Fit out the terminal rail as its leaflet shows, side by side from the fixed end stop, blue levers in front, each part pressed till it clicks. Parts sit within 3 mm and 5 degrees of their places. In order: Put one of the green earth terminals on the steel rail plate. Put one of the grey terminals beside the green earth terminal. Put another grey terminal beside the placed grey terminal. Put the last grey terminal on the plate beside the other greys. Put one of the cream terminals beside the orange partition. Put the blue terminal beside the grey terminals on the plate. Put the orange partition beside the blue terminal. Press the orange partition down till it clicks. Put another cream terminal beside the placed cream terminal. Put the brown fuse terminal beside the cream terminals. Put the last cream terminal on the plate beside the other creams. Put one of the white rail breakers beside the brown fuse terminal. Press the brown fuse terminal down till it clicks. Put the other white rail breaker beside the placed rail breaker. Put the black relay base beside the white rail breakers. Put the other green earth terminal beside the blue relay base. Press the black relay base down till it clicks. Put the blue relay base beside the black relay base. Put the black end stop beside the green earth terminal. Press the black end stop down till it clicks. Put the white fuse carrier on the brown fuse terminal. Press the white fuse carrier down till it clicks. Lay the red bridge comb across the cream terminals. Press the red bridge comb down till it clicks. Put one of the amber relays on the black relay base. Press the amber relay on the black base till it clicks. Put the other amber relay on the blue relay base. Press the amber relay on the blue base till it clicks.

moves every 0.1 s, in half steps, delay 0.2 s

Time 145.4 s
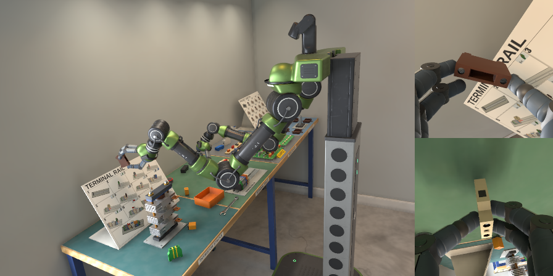C517 R477671676487585450589487456006t500489643i512512646m488512646e579641669 L403610568409531528535593509048t500533646i512464647m488472646e512634553

L562502595456556525500t500494499i500510498
L567506591454556524500t500492499i500511498m500501500
L572514587453556522500t500491499i500512498m500502500
L576518583453556522500
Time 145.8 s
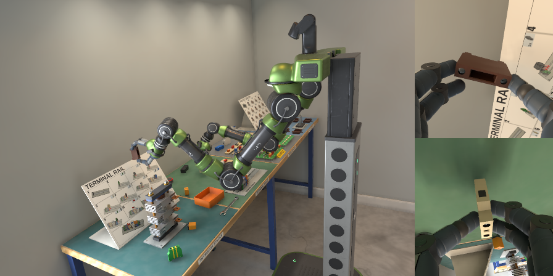C517 R477671676487585450589487456006t500489643i512512646m488512645e579641669 L413610585418529549519595476048t500534645i512464647m488472646e517638559

L581524579452556520500t500492499i500510499
L583526573452556520500t500494499m500499500
L586532565451556518500t500495499i500508499m500498500
L590534558451556517500t500497500i500508499m500497501
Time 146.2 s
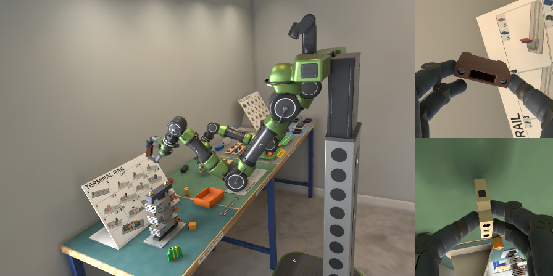C517 R477671676487585450589487456006t500489643i512512646m488512645e579641669 L424613597430534563498587451047t500533646i512464647m488473646e521641562

L593540550449554517500i500507499
L594542543448554516500t500496499i500509498m500499500
L595546534447556514500t500494499i500510499m500501500
L595548525446556512500t500493499
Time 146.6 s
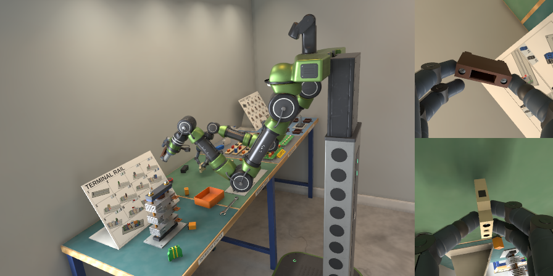C517 R477671676487585450589487456006t500489643i512512646m488512645e579641669 L441621608450550571468565431050t500534646i512464647m488471646e530646567

L596550516446556512500t500492498i500510498m500502499
L596550507446554512500
L595550499446554510500t500493499i500509499
L596550490445554508500t500495499m500499500
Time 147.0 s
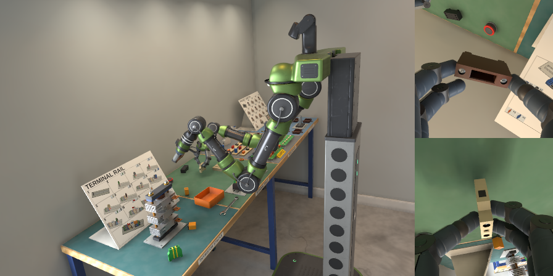C517 R477671676487585450589487456006t500489643i512512646m488512645e579641669 L457630612468569565441540429048t500533645i512464647m488473646e539649569

L594550480442554507500t500494499
L592550472441554505500i500512498
L588548462442554503500t500493499m500501500
L588548456442552503500
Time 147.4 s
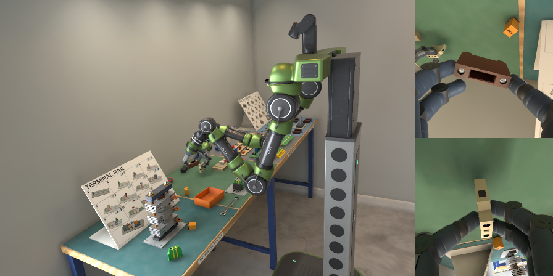C517 R477671676487585450589487456006t500489643i512512646m488512645e579641669 L473639609482586547420515442048t500533645i512463647m488472646e548653568

L587548448444550500500i500512498
L586548442445548497500i500511498
L583548439450542495500
L575550442459536491500t500494499i500510498m500499500
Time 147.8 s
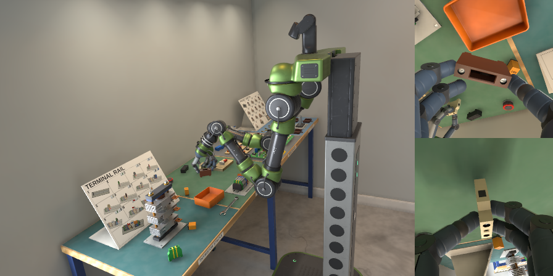C517 R477671676487585450589487456006t500489643i512512646m488512645e579641669 L488648600492598520406499466047t500533645i512464647m488473646e560656565

L561546455472524490500
L545538468483514492500
L528524484i500511498
L515512494497502497500t500493499i500512498m500501500
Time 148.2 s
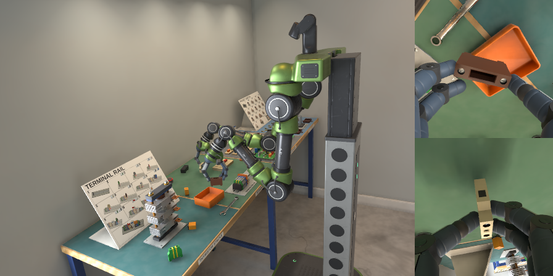C517 R477671676487585450589487456006t500489643i512512646m488512645e579641669 L498655592498600502402499482048t500533645i512464647m488473646e569657560

hold
Rt500520490i500476487
L502498499i500511499
Li500510499
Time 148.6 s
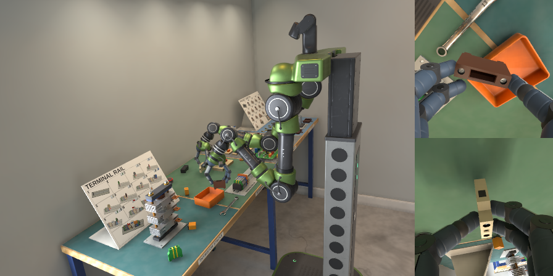C517 R477671676487585450589487456006t500489643i512512646m488512645e579641669 L500657591500600500401500483047t500533645i512464647m488473646e572657557

Lt500494499m500499500
hold
R503498497 L501500497
hold
Li500512498
hold
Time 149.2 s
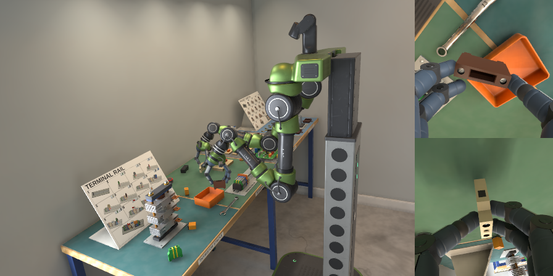C517 R477671676487585450589487456006t500489643i512512646m488512645e579641669 L500657591500600500401500483048t500533645i512463647m488473646e572657557

Lt500493499m500501500
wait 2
R502512499502502504500 Lt500494499i500510498
R504526498502504506500
R504532498
R503528501502502504500 Lt500495499i500510499m500499500
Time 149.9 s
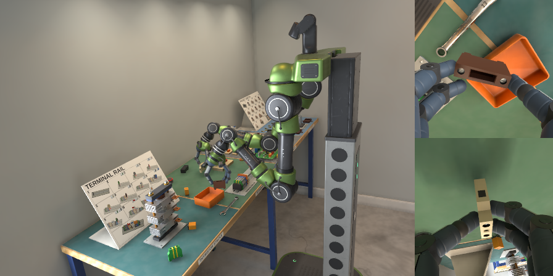C517 R477671676487585450589488455006t500489643i512512646m488512645e580641669 L500658590500600500401500483047t500533645i512464647m488473646e572657557

R503524501
R503522501
R502516499 Lt500493499i500512498
Lt500492499m500501500
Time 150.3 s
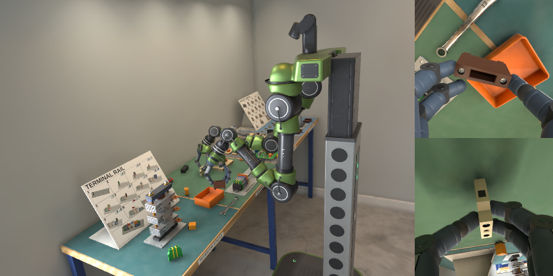C517 R477677676484586451588490454006t500489643i512512646m488512645e582643668 L500657590500600500401500483048t500533645i512464647m488473646e572657557

Li500513498
hold
Lt500493499i500511499
Li500510499
Rt500511496i500487494m500489495 Lt500495499m500499500
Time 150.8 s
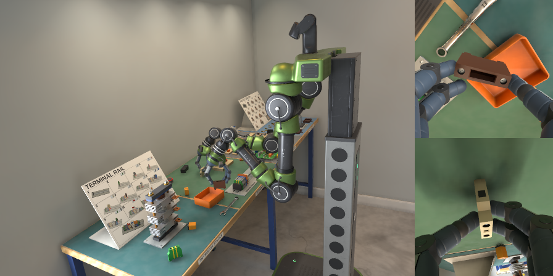C517 R477678676484586451588490454006t500489643i512511645m488512645e582643668 L500657590500600500401500483047t500533645i512464647m488473646e572657557

Rt500499500i500499500m500499500 Li500510499
Rt500499500i500501500m500501500 Li500509499m500498501
Rt500498500i500503500m500503500 Li500511498m500499500
Rt500497500i500503500m500504500 Lt500494499i500512498
Rt500497500i500503500 Lt500493499m500501500
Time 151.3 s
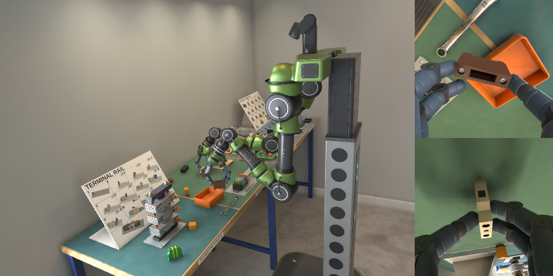C517 R477678676484586451588490454010t500487644i512514646m488514646e582643668 L500658590500600500401500483048t500533645i512464647m488472646e572657557

Rt500497500i500503500m500503500
Rt500497501i500503500m500503500 Lt500492499i500512498
Rt500496501i500503500 Li500511499m500501500
Rm500502501 Lt500493499i500510499
